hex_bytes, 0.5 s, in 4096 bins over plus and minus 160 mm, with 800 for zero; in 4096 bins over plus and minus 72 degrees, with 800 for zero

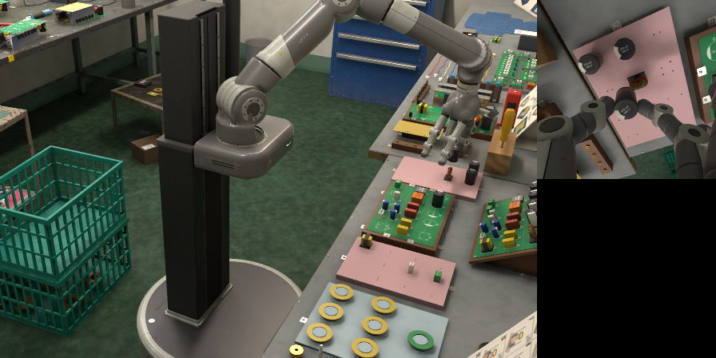R 577 774 1595, -1 100 -1, -76 -1 -65, 25, tips 0 -26 176, 30 105 171, 0 22 178, -30 105 171. Base. Camera 881, 2 49 87, 100 -3 0

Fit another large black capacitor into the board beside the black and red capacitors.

932A977687FD80141DEE58008008008007D08188008008008007CF818800800800
